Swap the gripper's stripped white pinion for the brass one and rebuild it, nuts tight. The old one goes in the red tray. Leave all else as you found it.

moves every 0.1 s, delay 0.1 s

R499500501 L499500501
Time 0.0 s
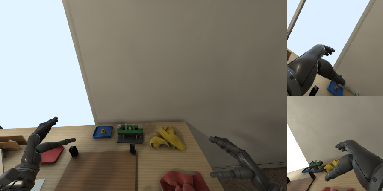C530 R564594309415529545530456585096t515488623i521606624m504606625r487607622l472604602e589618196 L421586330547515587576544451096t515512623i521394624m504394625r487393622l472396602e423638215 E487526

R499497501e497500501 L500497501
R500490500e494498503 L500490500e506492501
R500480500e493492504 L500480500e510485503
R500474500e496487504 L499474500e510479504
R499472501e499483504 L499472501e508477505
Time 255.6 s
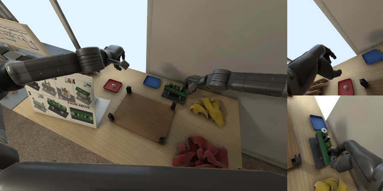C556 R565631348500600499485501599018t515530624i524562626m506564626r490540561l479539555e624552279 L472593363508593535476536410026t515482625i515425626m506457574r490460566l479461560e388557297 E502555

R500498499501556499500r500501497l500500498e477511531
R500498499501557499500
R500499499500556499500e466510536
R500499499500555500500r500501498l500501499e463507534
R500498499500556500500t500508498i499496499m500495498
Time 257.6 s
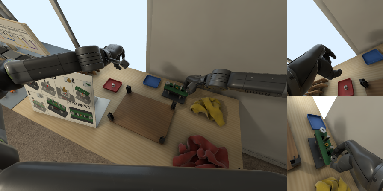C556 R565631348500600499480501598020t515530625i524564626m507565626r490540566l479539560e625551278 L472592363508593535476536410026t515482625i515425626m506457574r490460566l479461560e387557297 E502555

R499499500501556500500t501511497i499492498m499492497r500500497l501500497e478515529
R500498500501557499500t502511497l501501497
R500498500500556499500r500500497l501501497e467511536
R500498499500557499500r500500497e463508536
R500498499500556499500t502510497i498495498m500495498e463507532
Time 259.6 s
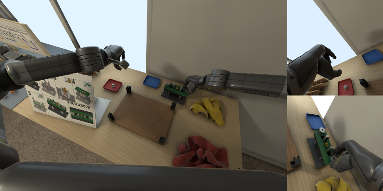C556 R565631348500600500468500595019t516530625i524564626m506564626r490540566l478539559e625548277 L472592363508593535476536410026t515482625i515425626m506457574r490460566l479461560e387557297 E502555

R499498499t500509497i499493498m500496498r500500497l501500497
hold
Rr500500497
Rt500508498r500500497l501501498
Rl501501498
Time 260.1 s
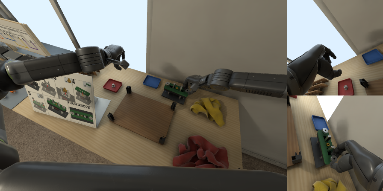C556 R565631348500600500466500594018t516530624i524563626m506563626r490540562l479540556e625548277 L472592363508593535476536410026t515482625i515425626m506457574r490460566l479461560e387557297 E502555

R499497499r500500497l500500498
Rr500500497l500500498
Rt500509498l500500498
Rm500495498r500501497l500501498
Rl500501498
R499497499500502500500t500510497i499493498
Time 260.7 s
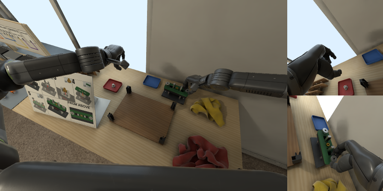C556 R565631348500600500466500594018t515530624i524563626m506563626r490540558l479541552e625548277 L472592363508593535476536410026t515482625i515425626m506457574r490460566l479461560e387557296 E502555

R498498499500519500500r500501499l500501499
R498498499500540500500
R499497499501553500500t502511497m500494498r500501499
R499497500501556499500r500501499
R499498500500556499500i498493498
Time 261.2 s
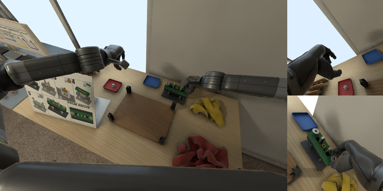C556 R565631348499600500520500598017t514531624i525562626m506563626r490542557l478542551e620554284 L472592363508593535476536410026t515482625i515425626m506457574r490460566l479461560e387557297 E502555

R499497500500557499500r499502499e466512536
R499497499500556499500e463507535
R499497499500556499500t503509497i499495498m500495498r500501500
R500497500500556499500t501504499i500498499m500498499r500499500e464511526
R500498499500552499500t500499500i500501500m500501500r501499500
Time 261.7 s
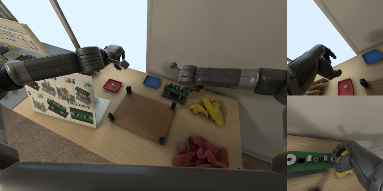C556 R565631348499600500592501538018t514530624i525562626m506563626r490543556l478542551e604560299 L472592363508593535476536410026t515482625i515425626m506457574r490460566l479461560e388557296 E502555

R499497499500518499500t500499500
R500499499500476500500t500498500i500502500m500502500e511492494
R501499498500451500500t500497500i500502500m500502500
R501499498500445500500t500497500i500503500m500502499
R501499498500444500500e535486471
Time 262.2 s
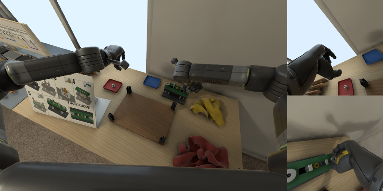C556 R565631348500600500587500549024t514527624i525565626m506567626r491542556l478542551e609558296 L473592362508593535476536410026t515482625i515425626m506457574r490460566l479461560e388557296 E502555

R500499499500444500500i499502500r500498503l500500502
R500499499500444500500t501500500r499498506l500499503
R500499499500444500500t501502500i499496500m501498500r499498510l501497508e530487465
R501499499500444501500t501505500i500494500m501495500
R501499499500448501500i500494499e514477481
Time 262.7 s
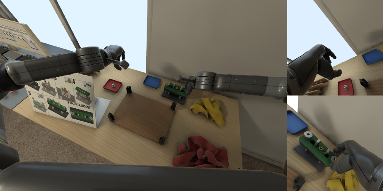C556 R564631348501600499507501600024t514527624i524566626m506567625r490540564l479539557e624551280 L472592363508593535476536410026t515482625i515425626m506457574r490460566l479461560e387557297 E502555

R501499499500479501500t500504500i500498499m500498500
R500498500501517501500t500501500i499497499
R499499499500544500500t500505498i499495499m500497498r500501498l500501499e488512517
R500499500501553500500t501507498m500495498r500500497l501500497
R500498500501556500500t502508498i499494499e472508534
